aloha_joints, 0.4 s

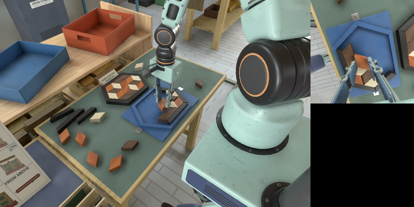R joints 38 41 16 130 -45 14 -71, 354 -133 777, 0 1 -100, 100 1 0, 33. Torso joints 365. Base. Camera 28 350 1343, 43 -56 -71, -79 -61 0
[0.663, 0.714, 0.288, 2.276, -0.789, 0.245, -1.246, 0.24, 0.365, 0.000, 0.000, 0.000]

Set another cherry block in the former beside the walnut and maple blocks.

[0.635, 0.744, 0.245, 2.268, -0.811, 0.211, -1.230, 0.21, 0.365, 0.000, 0.000, 0.000]
